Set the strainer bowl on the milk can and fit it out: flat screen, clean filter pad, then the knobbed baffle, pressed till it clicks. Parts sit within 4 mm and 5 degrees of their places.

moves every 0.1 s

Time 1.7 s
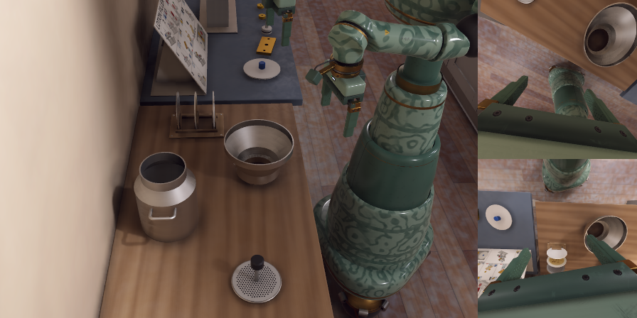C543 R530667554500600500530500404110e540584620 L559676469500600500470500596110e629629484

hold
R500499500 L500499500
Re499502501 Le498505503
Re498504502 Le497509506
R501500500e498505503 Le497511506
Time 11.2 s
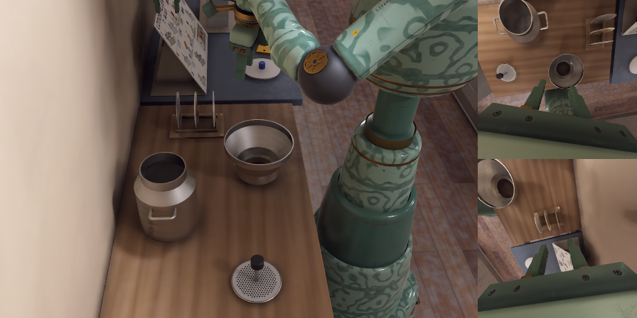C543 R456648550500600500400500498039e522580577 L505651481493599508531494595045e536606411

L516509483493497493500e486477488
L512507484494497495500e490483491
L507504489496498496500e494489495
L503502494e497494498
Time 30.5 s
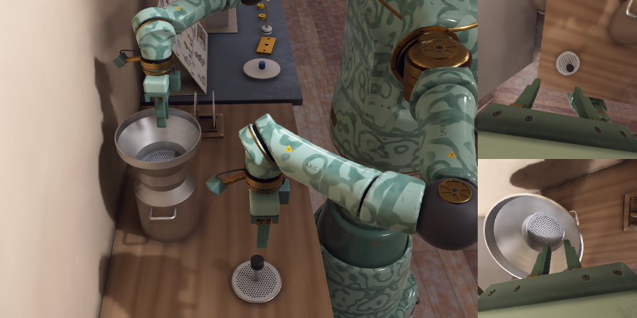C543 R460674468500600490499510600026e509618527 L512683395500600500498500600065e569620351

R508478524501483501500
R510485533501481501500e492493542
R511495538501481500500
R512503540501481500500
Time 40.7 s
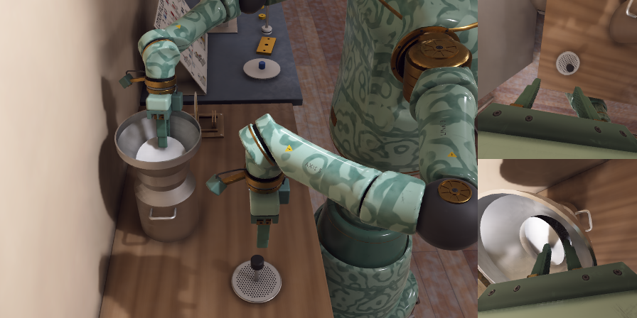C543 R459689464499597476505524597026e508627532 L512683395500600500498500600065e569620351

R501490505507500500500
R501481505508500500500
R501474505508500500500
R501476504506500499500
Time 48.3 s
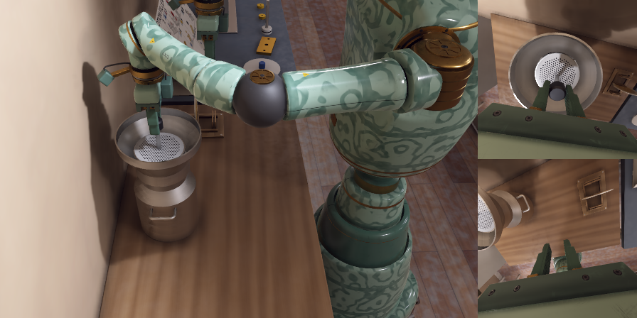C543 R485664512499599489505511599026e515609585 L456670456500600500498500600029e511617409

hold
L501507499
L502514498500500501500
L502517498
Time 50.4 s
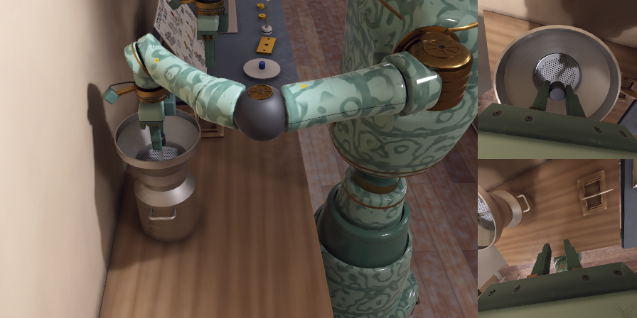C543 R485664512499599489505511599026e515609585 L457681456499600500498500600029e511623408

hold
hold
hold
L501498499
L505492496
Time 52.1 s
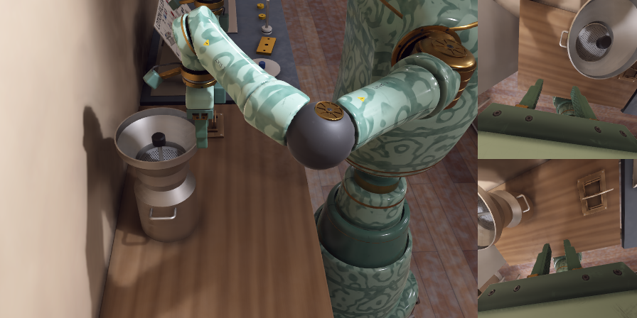C543 R485664512499599489505511599026e515609585 L484655432498600500498500600055e529607375

L502498498
hold
hold
hold
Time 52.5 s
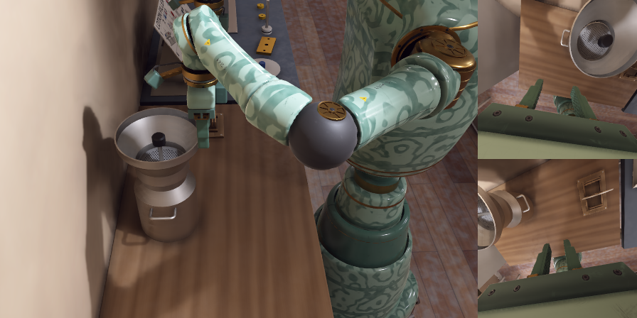C543 R485664512499599489505511599026e515609585 L485654431499600500498500600055e530607375

hold
hold
hold
hold
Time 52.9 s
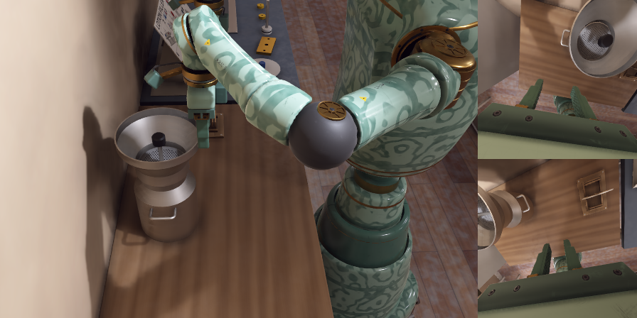C543 R485664512499599489505511599026e515609585 L485654431499600500498500600055e529607375

hold
hold
hold
hold
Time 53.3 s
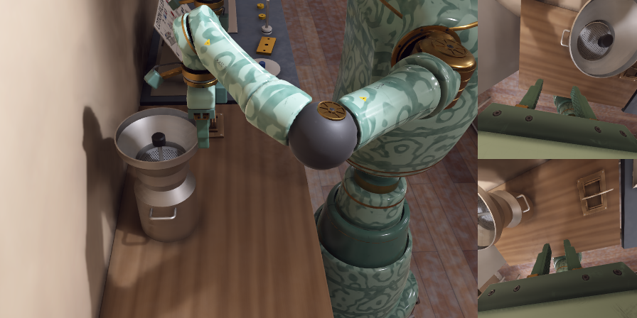C543 R485664512499599489505511599026e515609585 L485654431499600500498500600055e529607375

done
